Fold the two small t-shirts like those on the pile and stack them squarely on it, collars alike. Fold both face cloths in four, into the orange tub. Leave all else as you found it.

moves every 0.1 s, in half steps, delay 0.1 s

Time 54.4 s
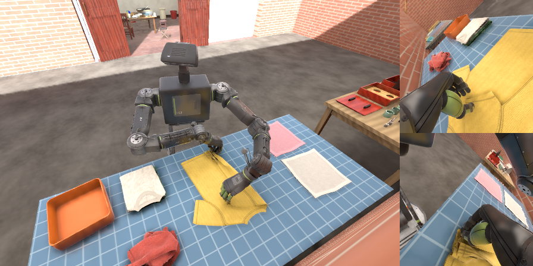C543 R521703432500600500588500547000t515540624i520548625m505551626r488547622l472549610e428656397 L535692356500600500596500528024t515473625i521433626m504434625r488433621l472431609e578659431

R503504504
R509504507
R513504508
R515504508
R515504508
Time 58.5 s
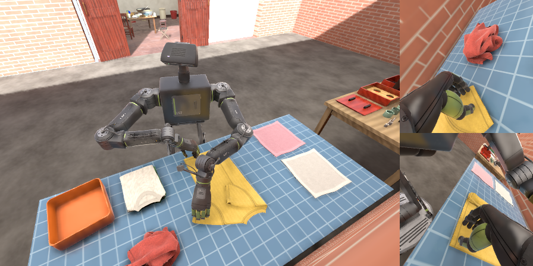C543 R484698417501600500593499536027t515526625i521568625m504568625r487568622l472570609e387655406 L497697338500600500512499599030t515476625i521430626m504431625r488430622l473428609e551658418

R496504499
hold
hold
hold
hold
R502502502
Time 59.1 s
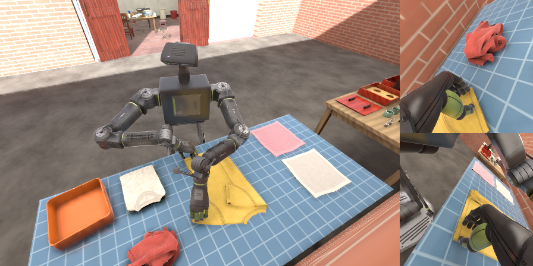C543 R483699416501600500593499536027t515526625i521568625m504568625r487568622l472570609e387655406 L496698338500600500508500600030t515476625i521430626m504431625r488430622l473428609e550659418

hold
hold
R501500504
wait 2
R502506500 L500506502
R502518500498500502500 L501516504
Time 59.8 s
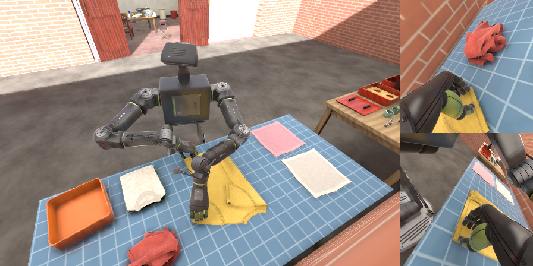C543 R484699416501600500593499536027t515526625i521568625m504568625r487568622l472570609e387655406 L496698338500600500508500600030t515476625i521430626m504431625r488430622l473428609e550659418

R502526500 L501524504502500500500
R502526500 L502526502
R500522500500498500500 L500522502
R500514502 L501514504
R500510502 L503512504
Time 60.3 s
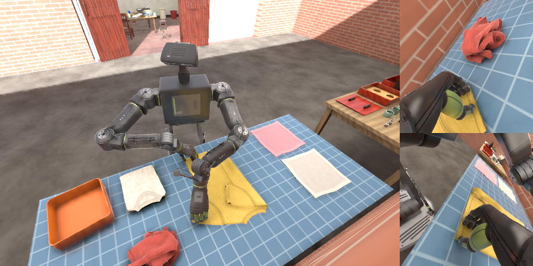C543 R484704416500600499593500537026t515526625i521567625m504567625r487568622l472570609e388657406 L496702338500600500508500600030t515476625i521431626m504431625r488430622l473428609e550661419

hold
R498508500 L502510502
R498506500m500501501
Lt501500499
Lm500499500
Rt500501499
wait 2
Rt500502500i500498500m500497500r500496500l500497500 Lt500498501i500504500m500503501r500503500l500503500
R500506502t500503500i500496500m500495500r500494500l500495500 Lt500497501i500505500m500504501r500505500l500505500
R502506502i500496500r500494500l500495500 L501508504t500496500i500506500m500505500r500505500
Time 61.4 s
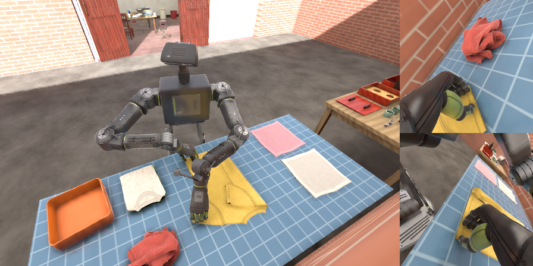C543 R484704416500600500593500537022t515528624i521566625m504565625r487565622l472568609e388658406 L496702338500600500508500600027t515475625i521433626m504433626r488433622l473430609e550661419

R502506502t500503500i500496500m500495500r500494500l500495500 Lt500495500i500506500m500506500r500505500l500504500
R502506502i500496500m500495500r500494500l500495500 Lt500495500i500506500m500506500r500505500l500504500
R505506503t500503500i500496500m500495500r500494500l500495500 Lt500496500i500506500m500505500r500505500l500504500
Rt500503500i500496500m500495500r500494500l500495500 Lt500495500i500506500m500506500r500505500l500504500
R502506502t500503500i500496500m500495500r500494500l500495500 Lt500495500i500506500m500505500r500505500l500504500
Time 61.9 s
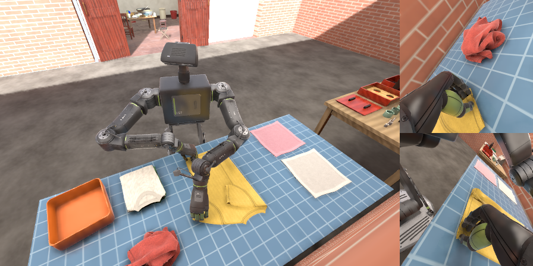C543 R485704416500600500593500537011t515532624i521559625m504557625r487556622l472560609e389658406 L496702338500600500508500600012t515469625i521442626m504441626r488441622l473437609e550661419

R505506503t500503500i500496500m500495500r500494499l501495500 Lt500495500i500506500m500505500r500505500l500504500
Rt500498500i500496500m500495500r500494499l501495500 Lt500494500i500506500m500506500r500505500l500504500
R502506502i500496500m500495500r500495500l500495500 L502508502t500494500i500507499m500506500r500505500l500504500
R502506502i500496500m500495500l500495500 Lt500493499i500507498m500506499r500505500l500504500
Ri500496500m500495500l500496500 Lt500492499m500505499r500505500l500504500
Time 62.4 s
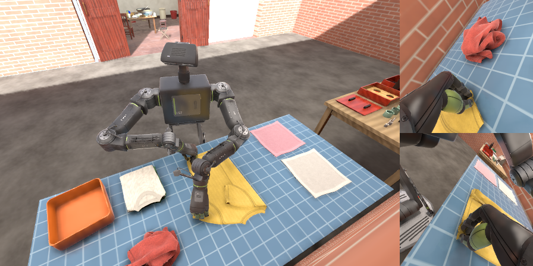C543 R487704417500600499593500537005t515531624i521553625m504550625r487547622l472552609e390658405 L496702338500600500508500600000t515464625i521449626m504450626r488448622l472443609e550661419

Ri500496500 Lt501492498m500502499r500505500l500508500
Ri500496499 Lt502480493i499510496m501504498
R498508500t500504500i500499500 Lt504469487i498517493m501507496
Rt501516496i499494497m501496498 Lt505466483i497520491m501509495
Rt503527491i499489495m501494497
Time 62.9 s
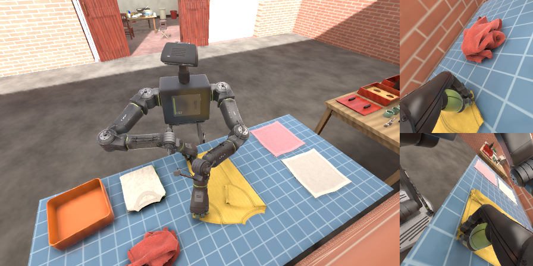C543 R487704417500600499593500537000t515533624i521548625m504546625r487547622l472549609e390658405 L496702338500600501508499600000t514461625i521450625m504451625r488453622l472451609e550661419

Rt504531487i499485493m501492496 Lt505466483
L500506502
R498506502t504531486 L503504504
R500502502501502504500i499483492 L513492506501496504500m500510495
R501498504499502506500 L522480511499492506500
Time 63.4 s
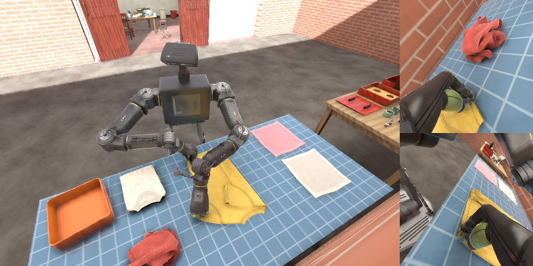C543 R486704416499600499593501536000t515535624i520549625m505547625r487547622l472549609e391658405 L497702338499600501507499600000t514461625i522451625m503451625r488453622l472451609e552661419

R503494506499500506500m500491495 L528468512499492508500
R505492505499500506500 L529464513500490510500t505466484
R505490505497500507500 L533464515500488510500
R505490505497500507500 L533466517500488510500
R507488507497500507500t504530487 L533466517500486510500
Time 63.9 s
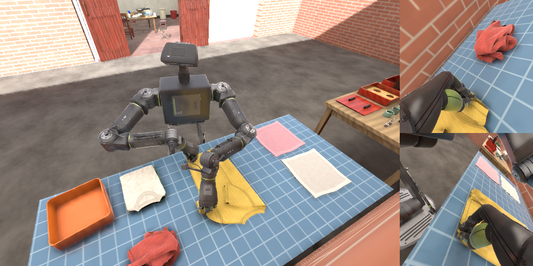C543 R487701417493600498593507536000t515536624i522548625m506547626r487547622l472549609e395655403 L505692342490600500497500600000t513460625i522451625m502451625r488453622l472451609e561660422

R507490507497502509500 L533468517500486510500
R509492507497500509500 L536472518500486510500
R509492505497500509500i496483492 L537472518498484512500
R509492507497500509500t504530486 L536474518498482511500
R509494507495500509500 L534476519500482510500
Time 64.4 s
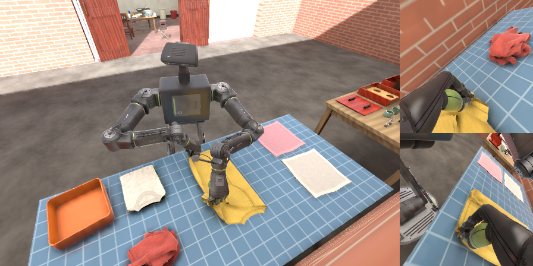C543 R489699418485599495592516535000t515536624i522548625m506547626r487547622l472549609e401651400 L514684346480598496483501598000t513460625i522451625m502451625r488453622l472451609e571660426

R509494507495500507500 L534478519500482510500m503510495e531494517
R509496507497500507500 L533480517498482511500e531492517
R509496507497500509500 L531482517497482509500e527498518
R509496507497500509500 L529484515497484507500
R509496507497500507500 L525486516497484507500
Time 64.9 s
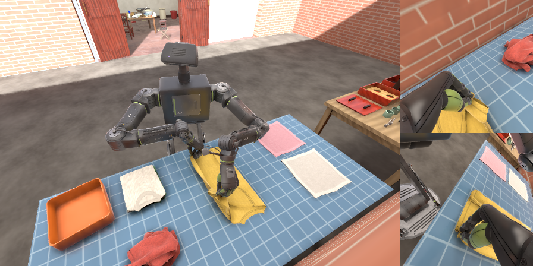C543 R492697420478597492591524535000t515536624i522548625m506547626r487547622l472549609e408648398 L523679350473596490467500594000t513460625i522451625m502451626r488453622l472451609e578659431

R509498507497500505500 L523490514497484507500
R509500505499500504500 L522494512499486506500
R507500505499500504500 L518496511499488504500
L510498509
hold
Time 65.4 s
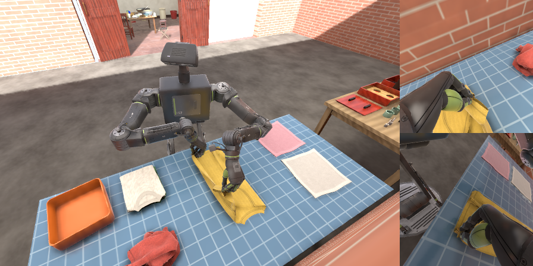C543 R494697420474596490590528534000t515536624i522548625m506547626r487547622l472549609e412646397 L528677353470594485456500590000t513460625i522451625m502451626r488453622l472451609e582660434

L498500500500500500500
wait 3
L498500502
hold
L500500502
R503502504498500502500 L507502505499496504500
R505502503499500506500 L516502510497494507500
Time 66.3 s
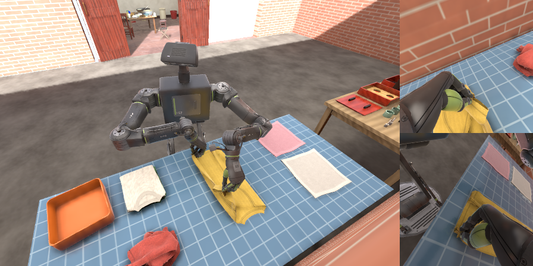C543 R493697420474596490590528534000t515536624i522548625m506547626r487547622l472549609e413646397 L528677353469594485456500590000t513460625i522451625m502451626r488453622l472451609e582660435

R507500505497500507500 L523506514495492509500
R507500505497500507500 L525508516495490509500
R507502505495498509500 L525508516493490509500
R505504505495498509500 L527512516494490511500
R507504505495500509500 L529514517494488511500
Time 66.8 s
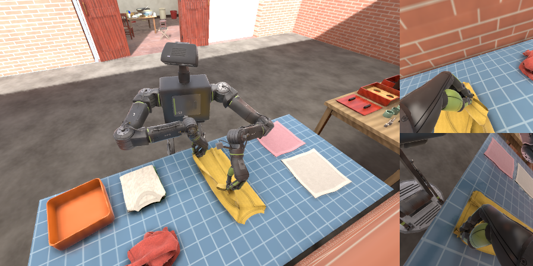C543 R495697421467594487587535534000t515536624i522548625m506547626r487547622l472549609e419644396 L534678356463590477448500586000t513459625i522451625m502451626r488453622l472451609e589664442

R507504505497500509500 L530516519494488511500
R507504505497500509500 L532518519492488512500
R507504505495500509500 L534518519492488512500e530510544
R507504505495500509500 L534520521491486510500
R507504505495500509500 L532522521491486510500
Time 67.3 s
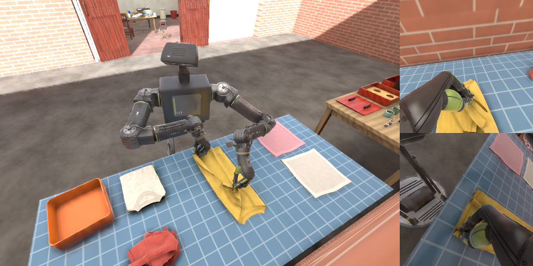C543 R497697422460590484584543533000t515536624i522548625m506547626r487547622l472549609e427642396 L543682360457584467439500579000t513459625i522451625m502451626r488453622l472451609e596668453

R507506505495500509500 L532526519492488512500
R507506505495500509500 L532528519491488510500
R505506505497500509500 L532530519491488510500
R505508505497500509500 L529530517491488510500
R505508503497500509500 L527532518493488507500
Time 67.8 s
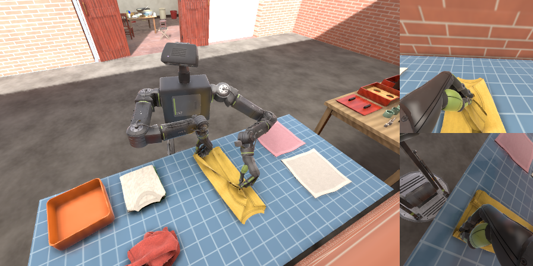C543 R499699423452586481580551531000t515536624i522548625m506548626r487547622l472549609e434641396 L552689365454576455430500571000t513459625i522451625m502451626r488453622l472451609e601671466

R505508503497500509500 L525532516493490505500
R505508503497500507500 L523528514493490505500
R503506504497500505500 L520526513493490505500
R500504502 L512518508
hold
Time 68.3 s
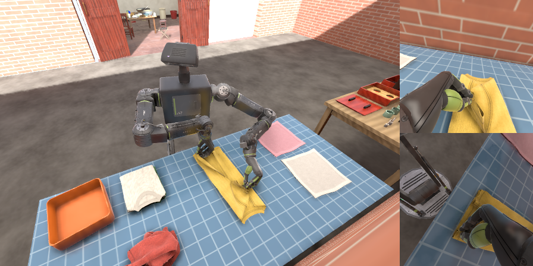C543 R500700424447582479576557530000t515536624i522548625m506548626r487547622l472549609e438640397 L558697368455571446423500564000t513459625i522451625m502451626r488453622l472451609e603674474

hold
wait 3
R496502501
hold
hold
hold
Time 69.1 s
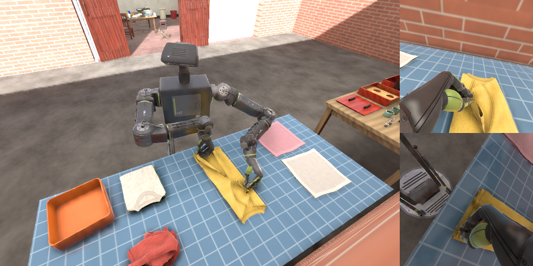C543 R500700423447582479576557530000t515536624i522548625m506548626r487547622l472549609e438640397 L559697368455571446423500564000t513459625i522451625m502451626r488454622l472451609e603673474

R498500500500500502500 L491492497502502500500
R496498499 L485486494502504500500
R495496497 L483482493504506497500
R493496497 L483482495503506495500
R493496497 L481480493503506495500
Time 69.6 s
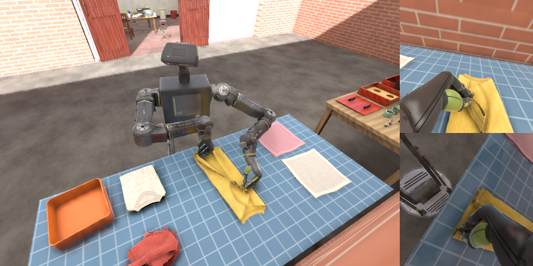C543 R499699423446581479576558530000t515536624i522548625m506548626r487547622l472549609e438640397 L555693367454573449426500567000t513459625i522451625m502451626r488453622l472451609e602673471

L478480491504506497500
R496498499 L478480491504506497500e494490475
R493496497 L476480492503506495500e493488473
R491496497 L474480490503506495500
R491496497 L472480488504506497500
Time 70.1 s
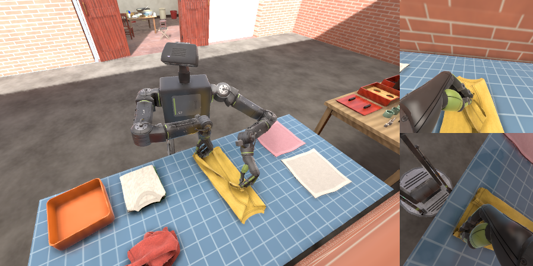C543 R498698422446582479576558530000t515536624i522548625m506548626r487547622l472549609e436639397 L549688365454576454430500571000t513459625i522451625m502451626r488453622l472451609e600671463

R489496496 L467480487504504497500
R489496496 L463480486503504495500
R489498498 L459478483505506493500
R489498498 L458480481505506493500
R491498497 L461482482503504495500
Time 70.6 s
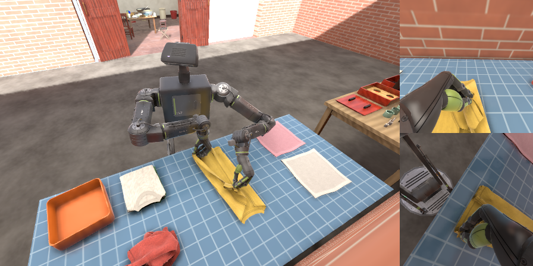C543 R495697421446582479576558530000t515536624i522548625m506548626r487547622l472549609e433639396 L540682360455580460433500575000t513459625i522451625m502451626r488453622l472451609e594670452

L465484486503504495500
L474488490
R500502502500500502500 L483494493
R503504504498500502500 L494504499498500502500
R503504504498500502500 L507514507497498505500
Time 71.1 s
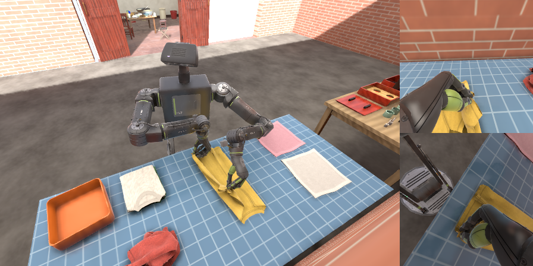C543 R495697421445581479575559530000t515536624i522548625m506548626r487547622l472549609e434638397 L534680358455581462435500576000t513459625i522451625m502451626r488453622l472451609e590670446

R505504503499500504500 L518524513493494507500
R505506503499500504500 L523532516491492508500
R505506505499500504500 L525536516491492510500
R505506503498500502500 L523532514491494510500e521512543
R503506504498500502500 L520530513491494510500
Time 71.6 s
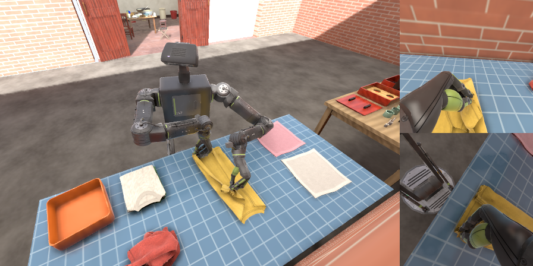C543 R496698421442579478573562529000t515536624i522548625m506548626r487547622l472549609e437638397 L540688361452574454430500572000t513459625i522451625m502451626r488453622l472451609e595675456

R503506504498500502500 L518528511493494507500
R503506504498500502500 L516526512493494507500
R505506503498500502500 L514524510493496507500
R503506504 L514522510493496505500
R503504504500500502500 L513520508493496505500
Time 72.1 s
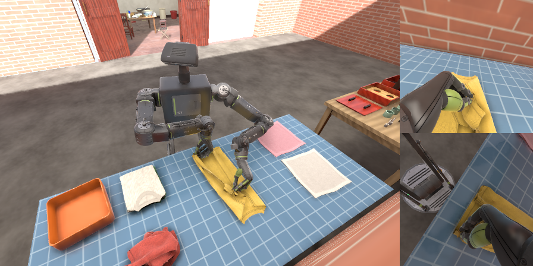C543 R498700422441577477572564528000t515536624i522548625m506548626r487547622l472549609e440639397 L545694363450568447427500568000t513459625i522451625m502451626r488453622l472451609e597678465

R503504504500500502500 L510520509495496505500
R503506504498500502500 L510518509495496505500
L505512505
R500502500
hold
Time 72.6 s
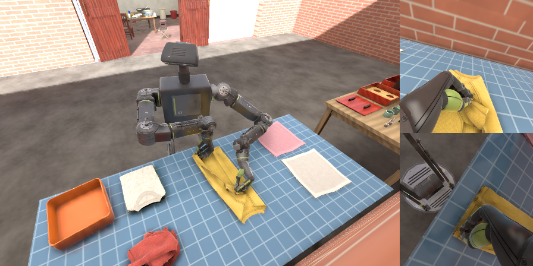C543 R498700422439576477571565528000t515536624i522548625m506548626r487547622l472549609e442639398 L547697364449564443426500567000t513459625i522451625m502451626r488454622l474452609e598680469

hold
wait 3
R500498502 L495494497502502498500
R500496502502500498500t503522491i498491496m499496496r500505500l499504501 L489486494505502495500
R500494502501500496500t501504498i499506500m498510500r500512500l498513501 L487482492507504495500
R500494502t500490501i499515501m498522502r499523502l499518501e498490500 L487480492507504493500
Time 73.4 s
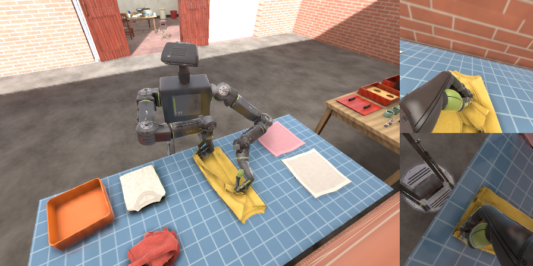C543 R499700422440577477572564528000t515537624i523549625m505549626r487549622l472552610e441639398 L545696363449567445426500568000t513459625i522451625m502451626r488454622l473451609e597678466

R500494502500500498500t500486501i499520500m499516500r500516500l501515500 L487480492507504493500
R500496502502500498500t500485502i499518500m500512499r501507499l501508499 L487482494505506493500
R502496502501500496500t500493500i499508499r501504499l501506499 L487482492505506493500
R502494502501500496500t500498500i500502500 L486480490507504493500e493482471
R501484504504500489500i500499500 L475472484511508490500
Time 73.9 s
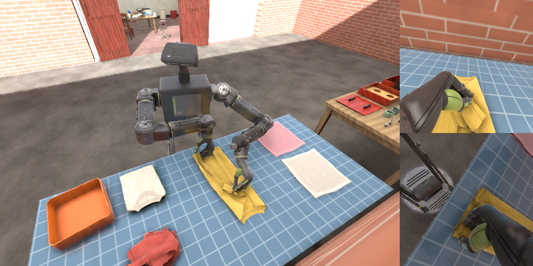C543 R500698423443579478573562529031t515524624i521570625m504569625r488568622l472570609e441637398 L542691361451573452430500571000t513459625i522451625m502451626r488454622l473451609e596675458

R501476506507500481500 L465466475514512486500
R501472506508500476500t500501500 L459464470513512484500
R501472506508500476500 L459464470513512482500
R501470508509500478500 L459464472513512482500
R501472506509500478500 L461468474513512484500
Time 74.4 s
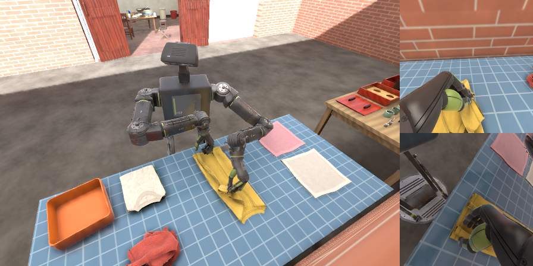C543 R501691424458589483583545532030t515524624i521570625m504570625r488570622l472572609e431638396 L533682355458585467437500578000t513459625i522451625m502451626r488454622l473451609e586668441

R494476501509506478500 L464484476512512484500
R486480498507512481500 L464498478510512484500
R483482497507514481500 L464508482508514487500
R483482497507514481500 L466508481506514487500
R483482495505514481500 L466510481508514487500
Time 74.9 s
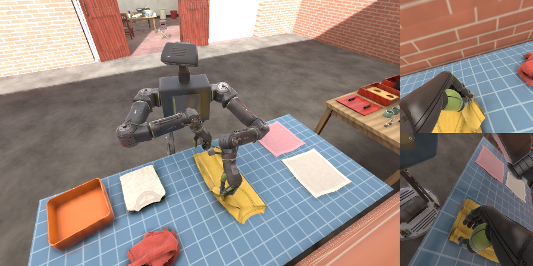C543 R499685424475597493593526528030t515525624i521570625m504570625r488570622l472572609e417641396 L524680349467592480448500585000t513459625i522451625m502451626r488454622l473451609e576663431

R483484495505514481500 L466506481508514485500e465478471
R483484497505512479500 L467508483508514485500e465478473
R481482497503514479500 L466508481506514485500e461482474
R481482497503514481500 L465508484506512485500
R484484499503512483500 L467508485506512487500
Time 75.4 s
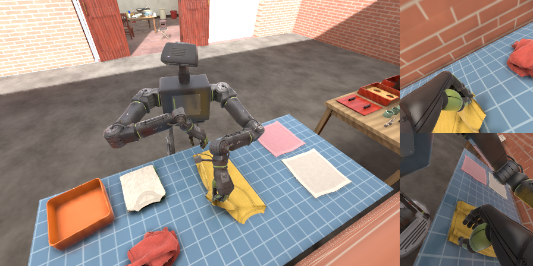C543 R495680423493600499599507516030t515525624i521570625m504570625r488570622l472572609e402644399 L515683344479597491459500591000t513458624i522451625m502451626r488454622l473451609e566657423

R490492500502508489500 L480504491503508491500
hold
hold
L500502502
hold
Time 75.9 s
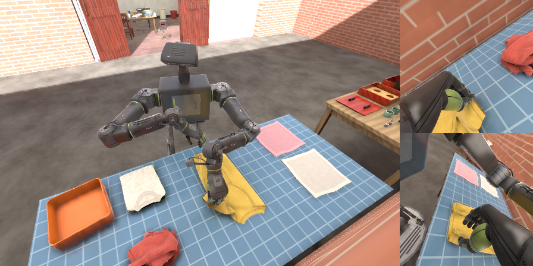C543 R494678423500600501599500511030t515525624i521570625m504570625r488570622l472572609e398645400 L512683342484598494464500593000t513458624i522451625m502451626r488454622l473451609e563657422

R500500502
R502500502 L500500502
R502500502
hold
hold
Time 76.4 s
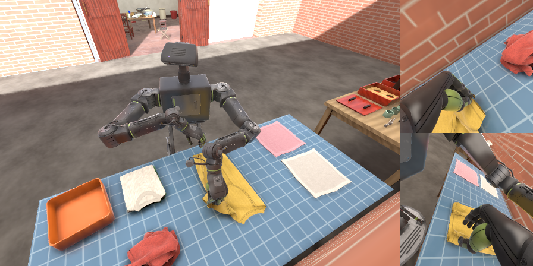C543 R494678423500600501599500511030t515525624i521570625m504570625r488570622l472572609e399645400 L512683342484598494463500593000t513458624i522451625m502451626r488454622l473451609e563657422

L498502500
L487508496502506498500
L474516492503512493500
L470518489501512494500
L470518489501512494500
L474518492501512494500
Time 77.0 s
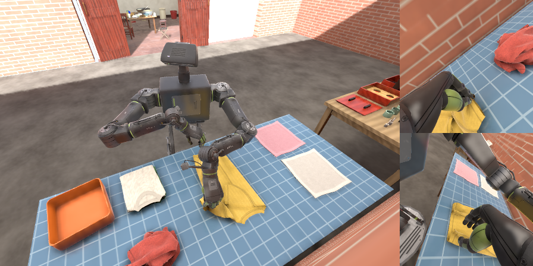C543 R494678423500600501599500511030t515525624i521570625m504570625r488570622l472572609e399645400 L506687339488599497472500596000t513458624i522451625m502451626r488454622l473451609e557657419

L476516492501512494500
L481514493499510496500
L485510494500508498500
L489508498500504498500
L492504499500504498500
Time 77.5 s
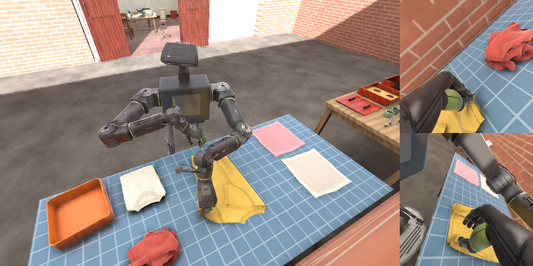C543 R494678423500600501599500511030t515525624i521570625m504570625r488570622l472572609e399645400 L501691337491600498480500598000t513458624i522451625m502451626r488454622l473451609e552657418

L500500502500502500500
L511496504500498502500
L522492509499494504500
L530488511497492507500
L539484514497492509500
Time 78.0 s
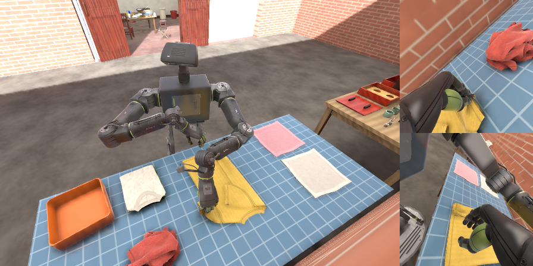C543 R494678423500600501599500511030t515525624i521570625m504570625r488570622l472572609e399645400 L505689339489599497477500597000t513458624i522451625m502451626r488454622l473451609e556658419

L543482515498490511500e547498516
L543482517498490511500
L541482515498490511500
L537486514498490511500
L533488513497490509500
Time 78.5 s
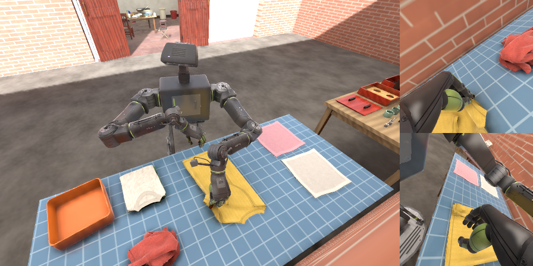C543 R494678423500600501599500511030t515525624i521570625m504570625r488570622l472572609e399645400 L515684342479598493468500595000t513458624i522451625m502451626r488454622l473451609e568658424

L531488513497488509500
L531490513497488509500
L531490513496490511500
L531490513496490511500
L529492513495490509500
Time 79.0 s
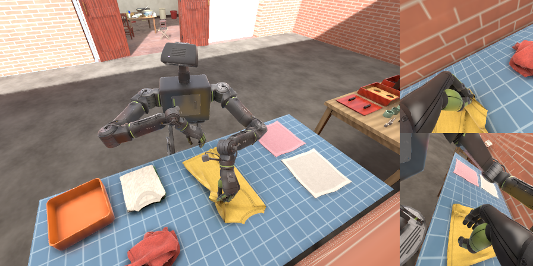C543 R494678423500600501599500511030t515525624i521570625m504570625r488570622l472572609e399645400 L524681345471595487458500591000t513458624i522451625m502451626r488454622l473451609e575660429

L529496513495490509500
L529498513495490509500
L529500513496490511500
L529506515496492511500
L527510516493492509500e529510530
